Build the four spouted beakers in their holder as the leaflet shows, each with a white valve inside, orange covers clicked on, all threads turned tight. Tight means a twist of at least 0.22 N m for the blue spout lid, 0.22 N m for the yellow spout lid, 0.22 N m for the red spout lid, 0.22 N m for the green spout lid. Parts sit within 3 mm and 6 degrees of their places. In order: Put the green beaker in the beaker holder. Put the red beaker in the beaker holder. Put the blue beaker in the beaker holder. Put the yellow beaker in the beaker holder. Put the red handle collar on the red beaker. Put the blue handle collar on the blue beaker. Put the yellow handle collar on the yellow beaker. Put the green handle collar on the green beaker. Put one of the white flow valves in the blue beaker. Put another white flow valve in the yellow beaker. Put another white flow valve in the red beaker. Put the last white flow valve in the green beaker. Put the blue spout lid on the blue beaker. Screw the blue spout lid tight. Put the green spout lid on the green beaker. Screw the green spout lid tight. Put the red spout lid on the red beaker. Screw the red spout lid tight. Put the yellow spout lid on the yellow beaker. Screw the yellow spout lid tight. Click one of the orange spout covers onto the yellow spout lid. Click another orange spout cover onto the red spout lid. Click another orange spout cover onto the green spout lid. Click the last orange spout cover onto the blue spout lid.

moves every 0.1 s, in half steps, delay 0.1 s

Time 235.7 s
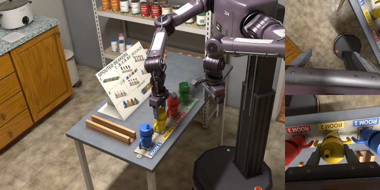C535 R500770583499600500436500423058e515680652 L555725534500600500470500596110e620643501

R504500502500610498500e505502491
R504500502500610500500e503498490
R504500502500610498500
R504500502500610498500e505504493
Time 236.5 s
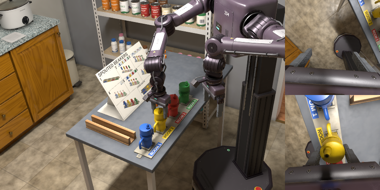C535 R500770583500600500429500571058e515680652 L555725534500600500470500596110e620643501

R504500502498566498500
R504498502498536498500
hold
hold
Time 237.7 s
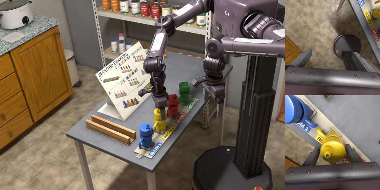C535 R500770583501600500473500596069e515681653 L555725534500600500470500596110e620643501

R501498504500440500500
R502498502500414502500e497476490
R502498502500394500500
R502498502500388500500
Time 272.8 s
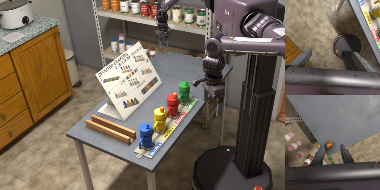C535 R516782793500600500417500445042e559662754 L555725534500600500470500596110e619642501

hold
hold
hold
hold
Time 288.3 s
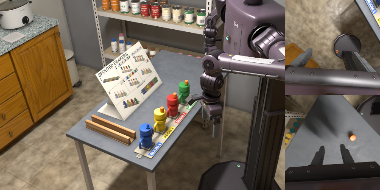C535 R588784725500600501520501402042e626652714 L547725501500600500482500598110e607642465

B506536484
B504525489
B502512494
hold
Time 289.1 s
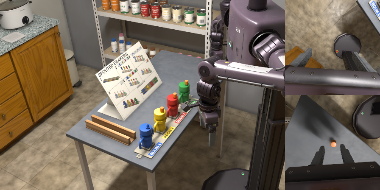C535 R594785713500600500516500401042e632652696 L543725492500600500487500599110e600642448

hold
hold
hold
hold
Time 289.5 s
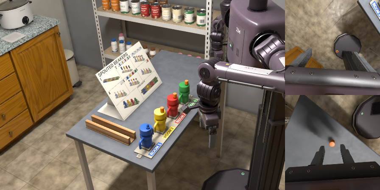C535 R594784712500600501516501401042e632652696 L543725491500600500487500599110e600642448

hold
hold
hold
hold
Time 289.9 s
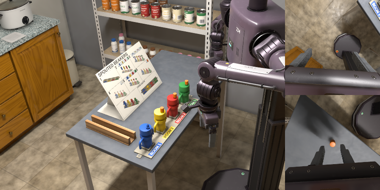C535 R594784712500600500516500401042e632652696 L543725491500600500487500599110e600642448

hold
R502512500
R500528500
R500538500
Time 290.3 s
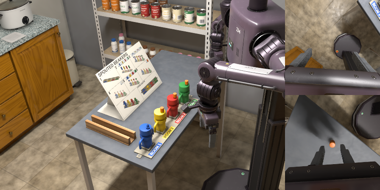C535 R594787712500600500516500401042e631654697 L543725491500600500487500599110e600642448

R500542500e489534509
R500536502e507544495
R502524500e520544486
R504512497e518526488
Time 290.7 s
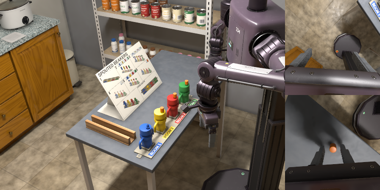C535 R593795713500600500516500401042e630660698 L543725491500600500487500599110e600642448

hold
hold
R502498500500500500467
R502500500
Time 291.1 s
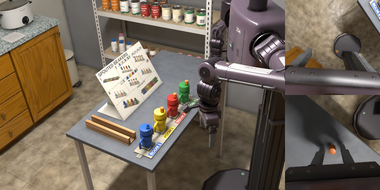C535 R594796712500600500516500401042e632664696 L543725491500600500487500599110e600642448

hold
hold
hold
hold
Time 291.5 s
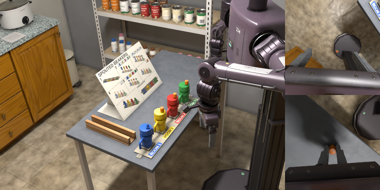C535 R594796712500600500516500401018e632664696 L543725491500600500487500599110e600642448

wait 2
R498478498
R491456495
R460444481500494500500e500472502
R426444466500488500500e485486510
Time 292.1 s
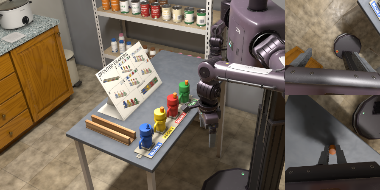C535 R592790711500600500516500401018e633659696 L543725491500600500487500599110e600642448

R402452459500486500500e465498522
R393462456500484500500e446510527
R391468452500482500500e435512532
R394470448500480500500e424516531
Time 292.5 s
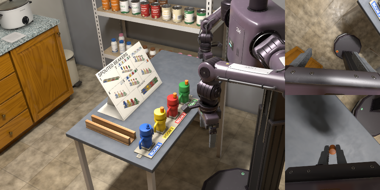C535 R573781703500600501526501403018e626659700 L543725491500600500487500599110e600642448

R399470439500480500500e418516528
R406470432500480500500e404502526
R415470421500478500500e394490523
R423472410500478500500e394498513
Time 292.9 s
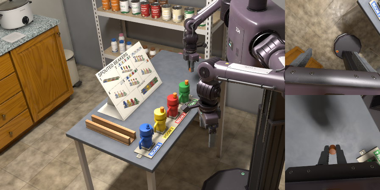C535 R547773689500600501542501409018e602661707 L543725491500600500487500599110e600642448

R430474402500478500500
R434472399500476502500
R445474394498476500500
R449476391498476500500
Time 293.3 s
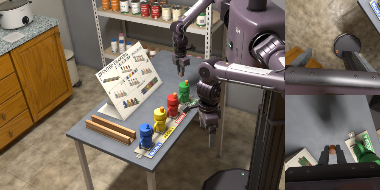C535 R533768670500600501556501417018e585661707 L543725491500600500487500599110e600642448

R453476389500476500500e376492462
R458476388500474500500e377488450
R458476388500474500500
R458476388500476500500
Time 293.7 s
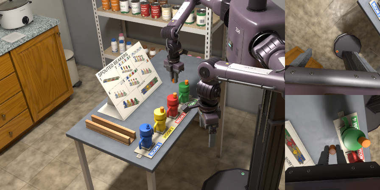C535 R522763645500600501570500429018e558660700 L543725491500600500487500599110e600642448

R456476388498476502500
R456478388498476502500e409486410
R458478388500476500500e414482398
R456476388500476500500e426484396
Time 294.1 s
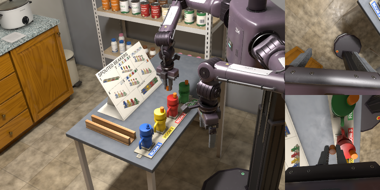C535 R511758617500600500584500445018e532656677 L543725491500600500487500599110e601643448

R456474388500478502500e440486398
R458476388498478502500
R457478390498478500500
R457476390500480500500
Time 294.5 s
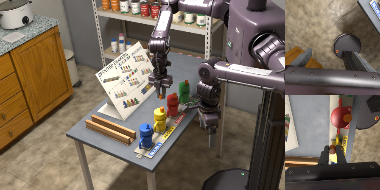C535 R501753592500600500592500460018e521654654 L543725491500600500487500599110e601642448

R455476390500482502500
R455480390500482502500
R457488392500484502500
R462496400498486502500
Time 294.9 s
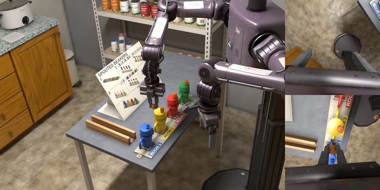C535 R491749567500600501596500474018e518654627 L543725491500600500487500599110e601642448

R473508428498488502500
R483518458500492500500
R492516485
hold
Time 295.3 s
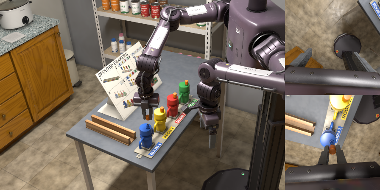C535 R485751552500600501598500481018e520657613 L543725490500600500487500599110e601642448

hold
hold
hold
hold
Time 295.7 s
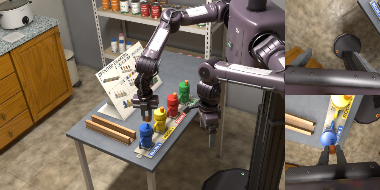C535 R485752553500600500598500481018e520657613 L543725491500600500487500599110e601642448

hold
R503500506
hold
hold
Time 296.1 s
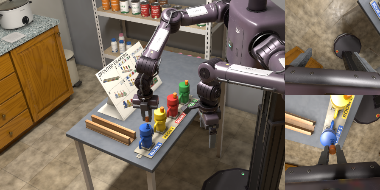C535 R485752553500600501598500481018e520657613 L543725491500600500487500599110e601642448

R504498502
hold
R504508502
R504524502
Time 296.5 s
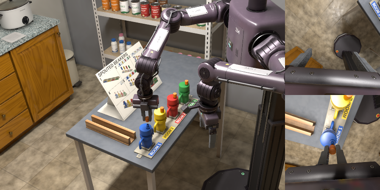C535 R485753553500600501598500481018e520657613 L543725491500600500487500599110e601642448

R503534504
R501530504
R501520504
hold
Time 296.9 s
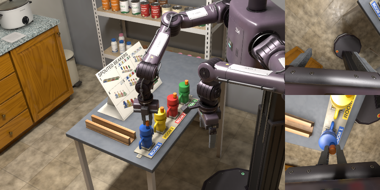C535 R485759553500600501598500481018e520660612 L543725491500600500487500599110e601642448

hold
hold
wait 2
R502506502
R502512502
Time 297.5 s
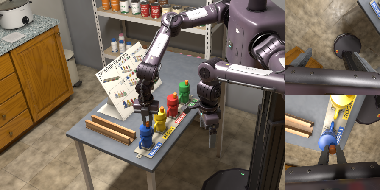C535 R485759553500600500598500481018e521661612 L543725491500600500487500599110e601642448

R504516502
R504516502
R503522504
R503528504
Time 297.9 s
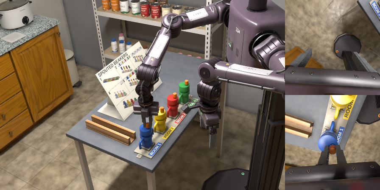C535 R485761553499600500598501481018e521662611 L543725491500600500487500599110e600642448

R503528504
R503524504
R503512504
R505502505
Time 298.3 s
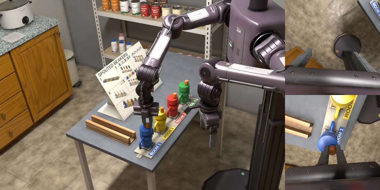C535 R485762553500600500598500481018e521663611 L543725491500600500487500599110e600642448

R505492505500500500500
R503484504
R503482504
hold
